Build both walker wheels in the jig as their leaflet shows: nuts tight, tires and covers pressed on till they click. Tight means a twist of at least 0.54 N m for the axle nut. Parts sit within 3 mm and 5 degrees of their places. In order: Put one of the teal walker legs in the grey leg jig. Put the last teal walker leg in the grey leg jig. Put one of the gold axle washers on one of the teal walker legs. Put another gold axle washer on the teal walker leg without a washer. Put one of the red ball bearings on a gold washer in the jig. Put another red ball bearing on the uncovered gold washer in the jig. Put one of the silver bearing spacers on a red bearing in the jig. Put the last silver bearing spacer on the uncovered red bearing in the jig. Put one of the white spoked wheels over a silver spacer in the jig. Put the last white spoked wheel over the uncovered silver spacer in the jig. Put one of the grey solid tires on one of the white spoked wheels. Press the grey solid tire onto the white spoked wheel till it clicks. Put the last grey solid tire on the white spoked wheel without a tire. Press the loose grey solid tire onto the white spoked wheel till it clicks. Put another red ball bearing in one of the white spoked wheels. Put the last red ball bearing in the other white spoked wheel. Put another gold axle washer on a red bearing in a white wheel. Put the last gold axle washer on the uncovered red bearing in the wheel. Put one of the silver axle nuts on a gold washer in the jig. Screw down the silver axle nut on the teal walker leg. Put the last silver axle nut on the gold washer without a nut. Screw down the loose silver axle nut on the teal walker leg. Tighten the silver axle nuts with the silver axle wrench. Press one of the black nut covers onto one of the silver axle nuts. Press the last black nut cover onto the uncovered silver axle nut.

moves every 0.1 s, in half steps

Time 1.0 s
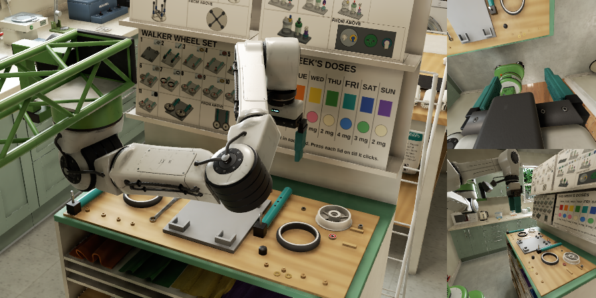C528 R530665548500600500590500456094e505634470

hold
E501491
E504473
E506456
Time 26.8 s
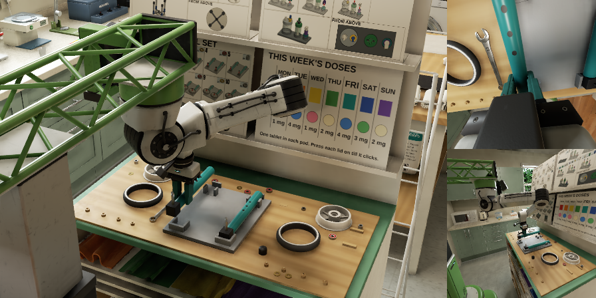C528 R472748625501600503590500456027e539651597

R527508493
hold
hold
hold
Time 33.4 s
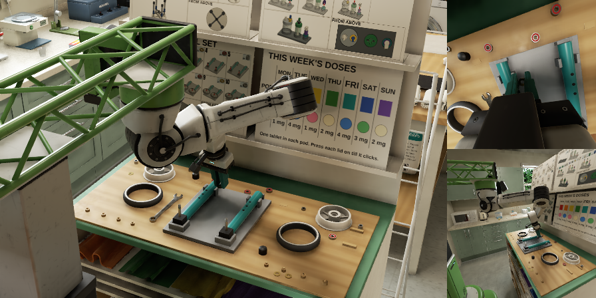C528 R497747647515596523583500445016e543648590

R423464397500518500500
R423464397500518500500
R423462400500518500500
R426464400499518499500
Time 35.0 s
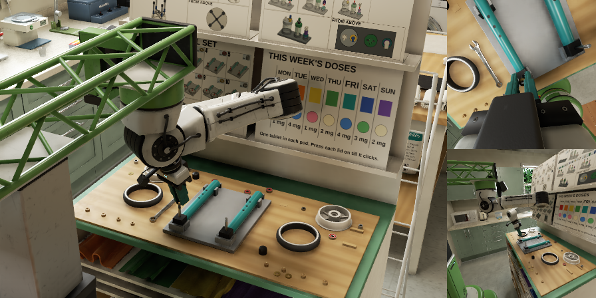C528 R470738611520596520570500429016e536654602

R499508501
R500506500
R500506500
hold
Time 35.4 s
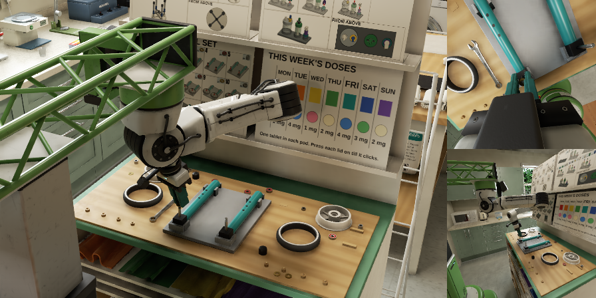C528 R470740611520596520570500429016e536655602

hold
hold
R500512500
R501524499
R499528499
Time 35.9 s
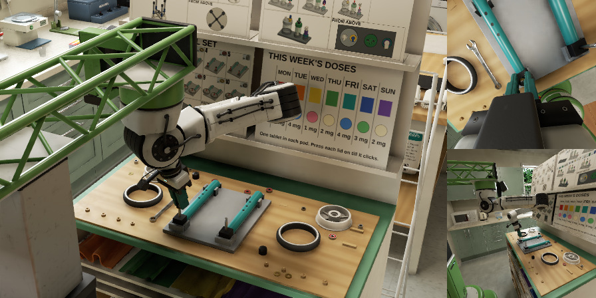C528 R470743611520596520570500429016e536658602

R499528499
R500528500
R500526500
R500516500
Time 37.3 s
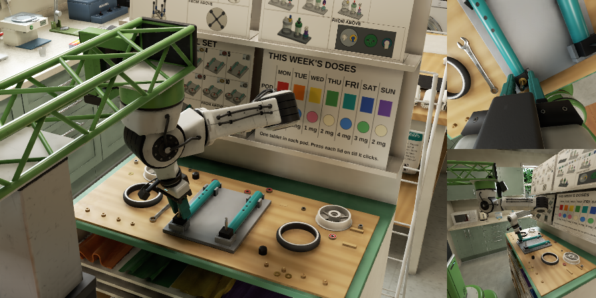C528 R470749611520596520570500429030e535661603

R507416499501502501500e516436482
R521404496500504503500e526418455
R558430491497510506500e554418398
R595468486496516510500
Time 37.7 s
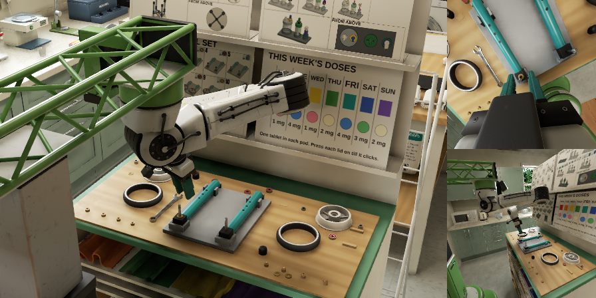C528 R475731611519596519568501426030e542646592

R618498484496520513500
R619514477496522513500
R617522465494522511500
R611522448494522511500
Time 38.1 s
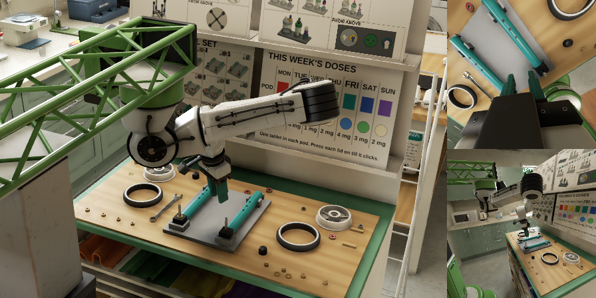C528 R497732607513598514557504418030e551637554

R600522431494522511500
R588522415493522510500
R575522402493522510500
R564520394494520508500
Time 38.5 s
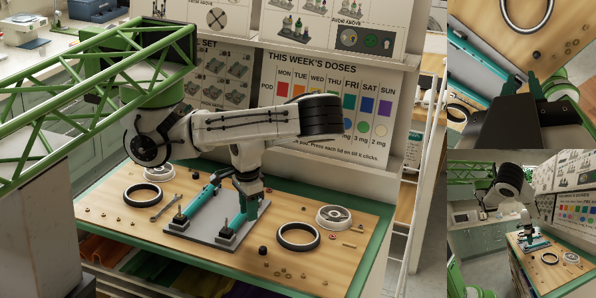C528 R519738589506600506541503409030e547632525

R557518389494520508500e452506366
R553520391493518507500e446522369
R547538402493516507500
R537556420494514506500
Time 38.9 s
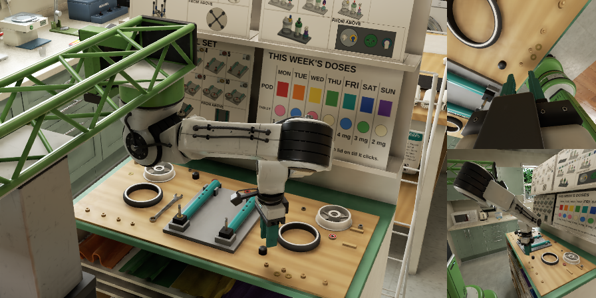C528 R531743566501600502528501404030e537635499

R522560454
R507552482
R501530496
hold
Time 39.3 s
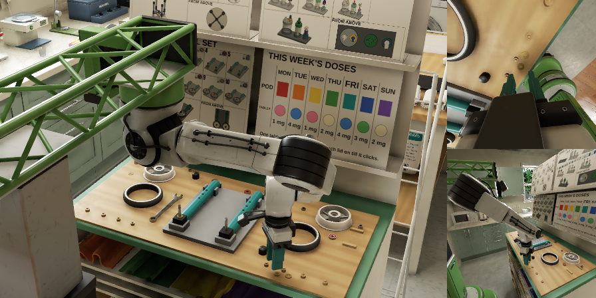C528 R534754560500600501525501403030e536642496

hold
hold
hold
R500520503500502500500
R501540504
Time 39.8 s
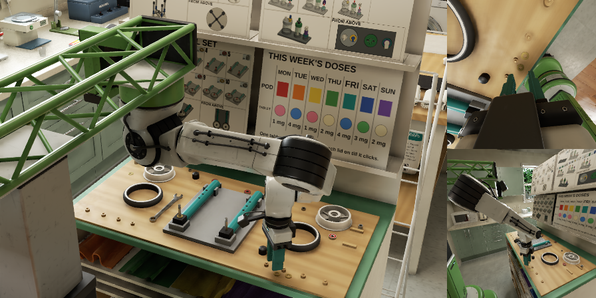C528 R534755560500600500524500403030e537643497

R503544503
R501536501499500499470
R500520500
hold
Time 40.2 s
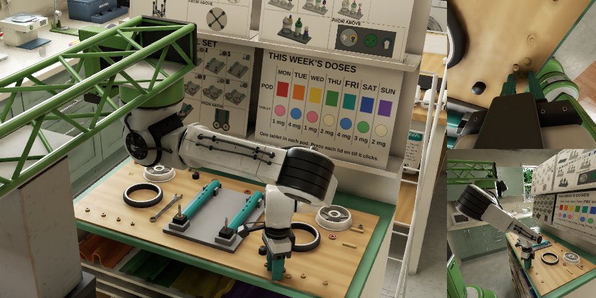C528 R534763560500600500524500403030e539649498

hold
R500502500
hold
hold
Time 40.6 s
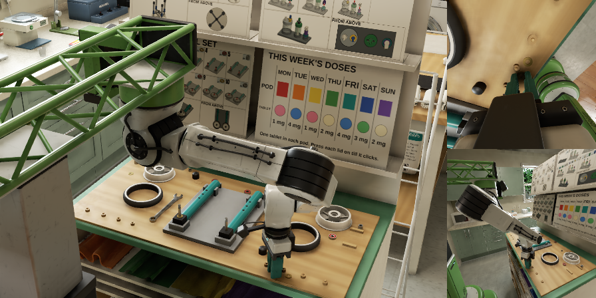C528 R534763561500600500524500403016e539650499

hold
hold
hold
R497478500
R491456505
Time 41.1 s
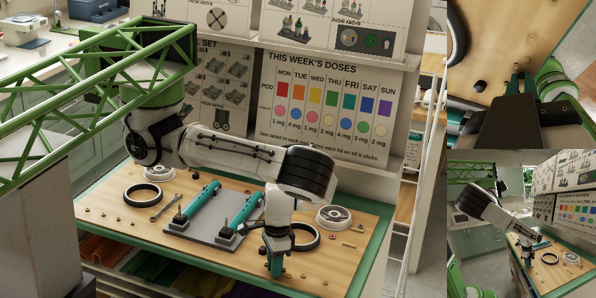C528 R534760561500600500524500403016e539648498

R470442529
R448442553e518480533
R432444568e529492553
R425448572e535498569
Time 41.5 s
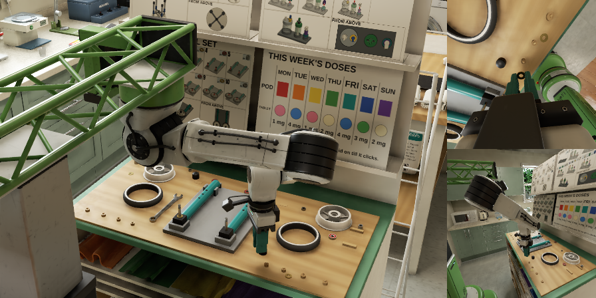C528 R522748572500600500524500403016e542643505

R424450574e538500583
R424450574e536506593
R428454572
R435458565
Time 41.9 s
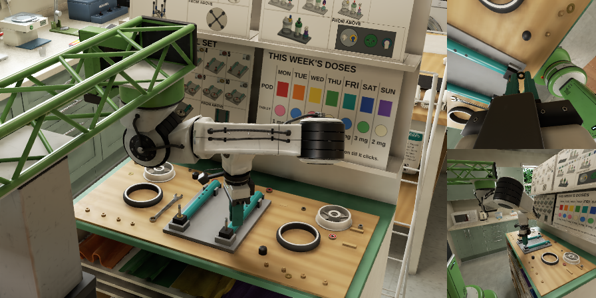C528 R507738587500600500524499403016e550644524

R448466550
R465478533
R481490515
R494496506
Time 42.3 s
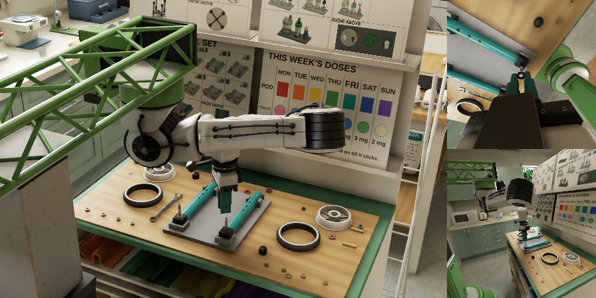C528 R500734593500600500524500403016e552644537

hold
hold
R500508500
R499514499
R499518499
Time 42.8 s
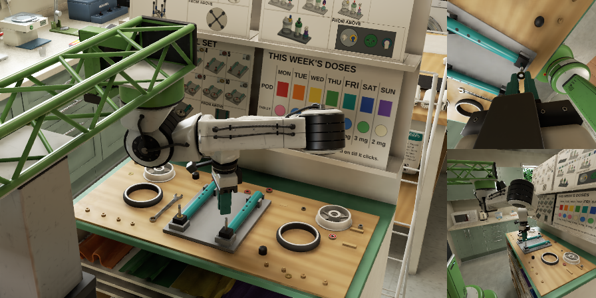C528 R500735593500600500524500403016e552645538

R500518500
R500518500
R500516500
R500512500
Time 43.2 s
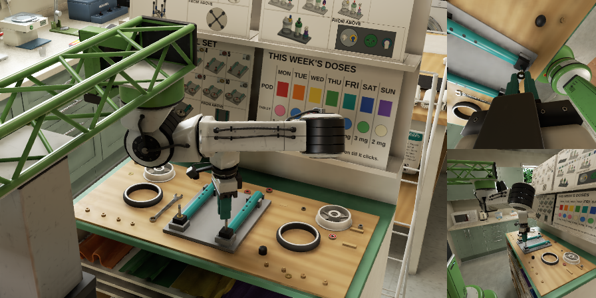C528 R500739593500600500524500403016e553648538

R500510500
R500508500500502500500
R500506500
hold
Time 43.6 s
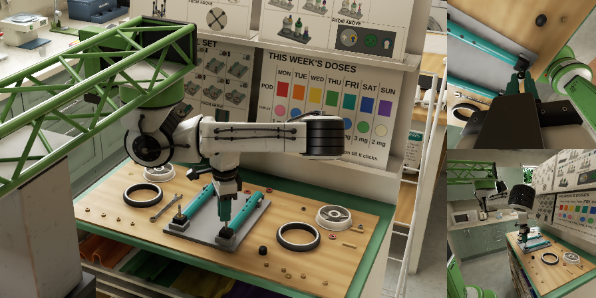C528 R500740593500600500523500403016e553649539

hold
R500494500
R500482500
R499470499
R499468499
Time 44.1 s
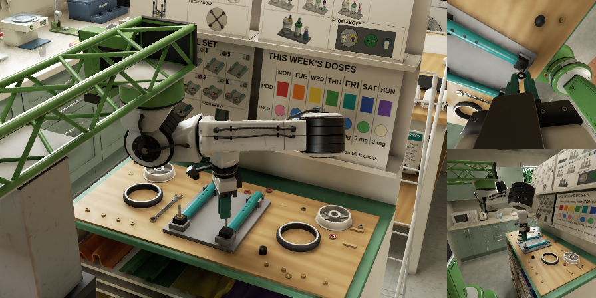C528 R500737593500600500523500403016e552646538

R500476500
R501486499
hold
R500498500
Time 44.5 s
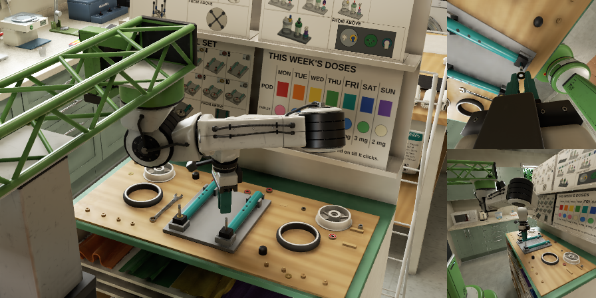C528 R500734593500600500523500403016e552643537

hold
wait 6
R499508499
R499514499
R500518500
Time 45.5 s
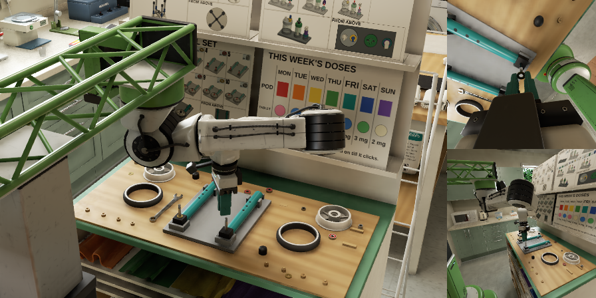C528 R500736593500600500523500403016e552645537

R500516500
R499518499
R500516500
R500512500
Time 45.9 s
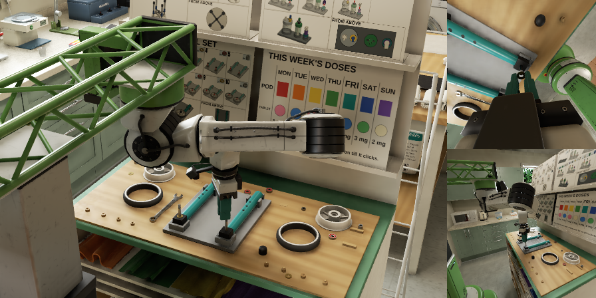C528 R500739593500600500523500403016e553648538

R500508500
R500508500
R500506500
R500504500
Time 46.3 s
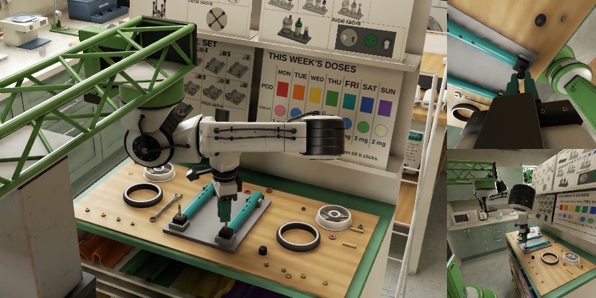C528 R500741593500600500523500403016e553649539

hold
hold
hold
R500516500
R500534500
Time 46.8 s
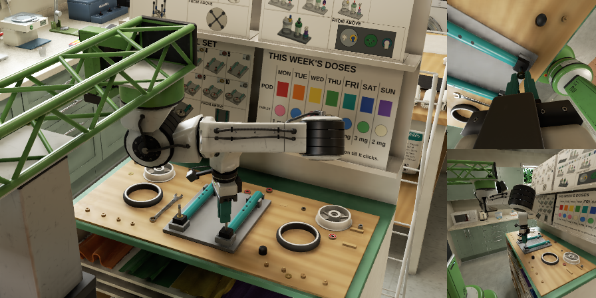C528 R500741593500600500523500403016e553650539

R500544500
R499540499e501538499
R499526499
R500510500500502500515
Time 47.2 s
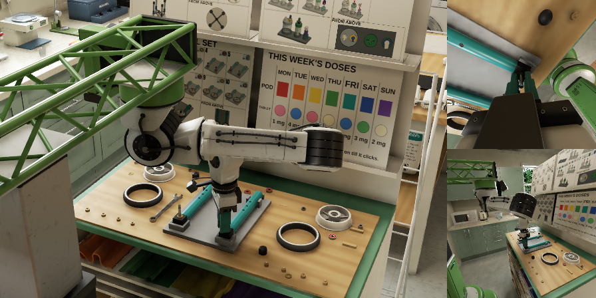C528 R500750593500600500523500403016e553657539

R500502500500502500514
R500500500500500500500
hold
hold
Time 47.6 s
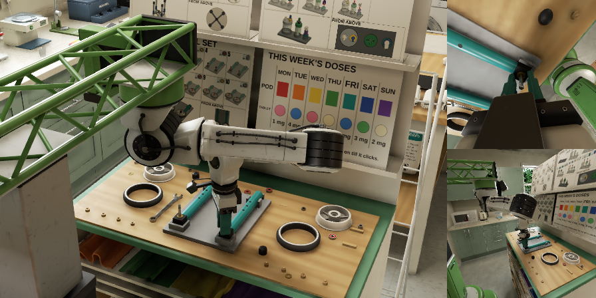C528 R500751593500600500522500403030e553658539

hold
hold
hold
R500476500
R500448500
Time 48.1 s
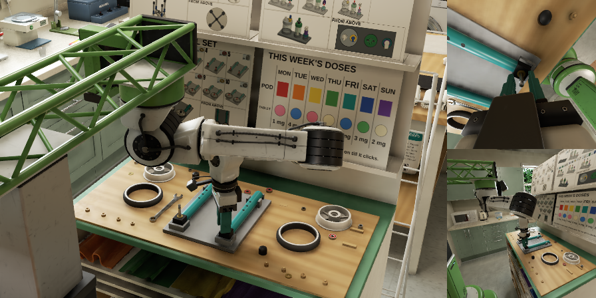C528 R500747593500600500522500403030e553656539

R501418501501498499500
R504408510504494493505
R519450537512484478500
R533502569520474464500
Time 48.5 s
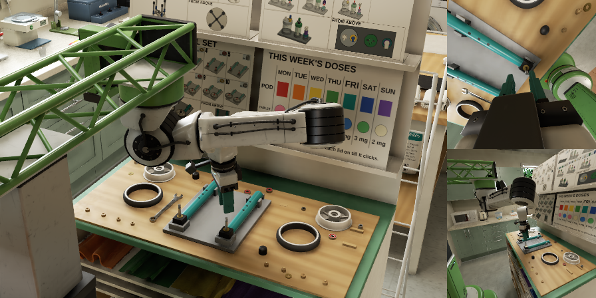C528 R502734596507600504528502404032e552643541

R543530594520474464500
R549532606516478471500e498530585
R553530610510484476500
R555526611509488480500
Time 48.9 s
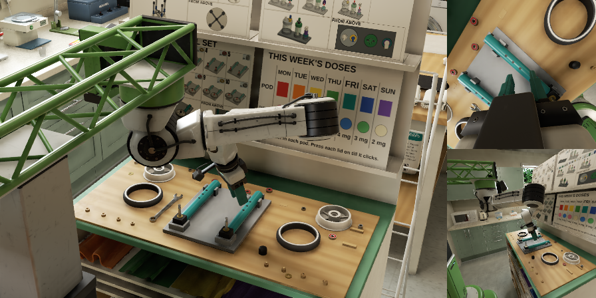C528 R514741620529594519545504411035e553647559

R555522611507490482500
R555520611506490483500
R555520611505490485500
R555520611506490486500
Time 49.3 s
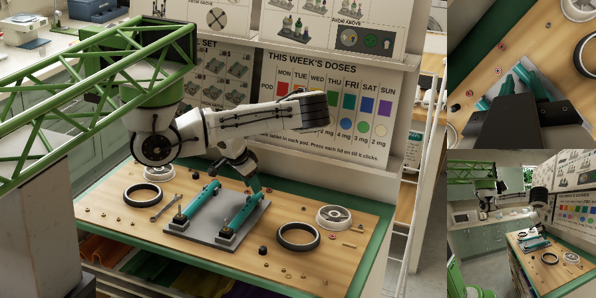C528 R524745641537590524551502414035e550650574

R552520606506490486500e483526558
R551522596506492486500e483528552
R540528567504496490500
R528530537501498496500
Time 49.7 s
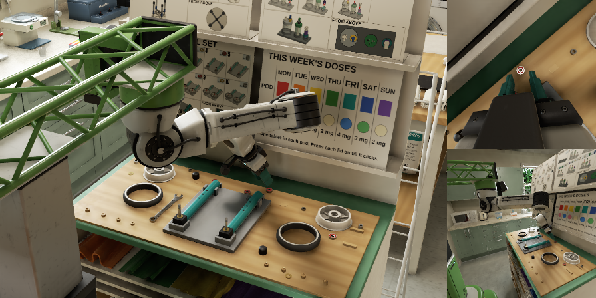C528 R534750660544585529555500417035e546655584

R515520516
hold
hold
hold
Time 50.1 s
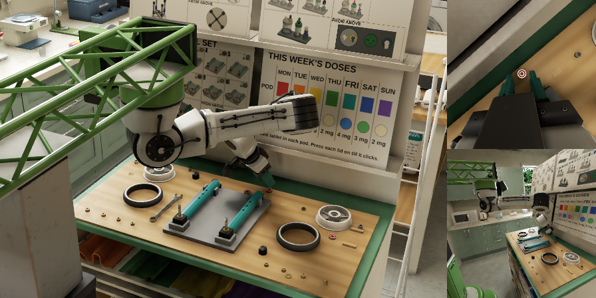C528 R536753662544585529556500417035e546657586

R508516506
R517534512
R518540513
R514532512500498500465
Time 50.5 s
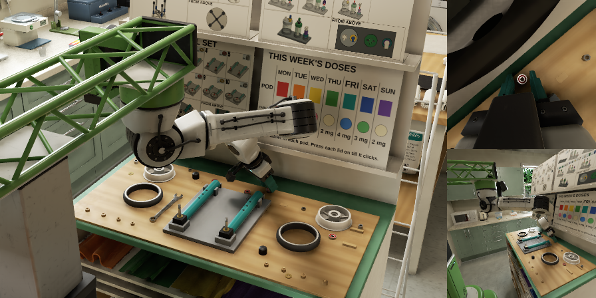C528 R539759665544585529556500417035e545661587

R510518507
hold
hold
hold
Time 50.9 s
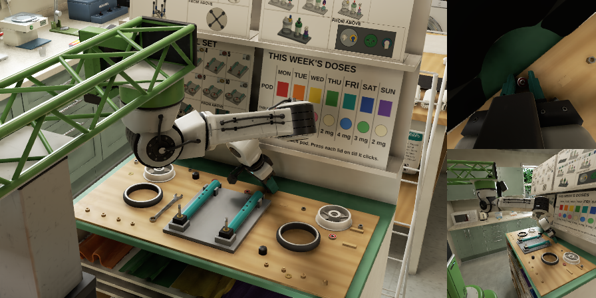C528 R540761665544585530556500417025e544663587

hold
hold
hold
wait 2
R489478491500502500500
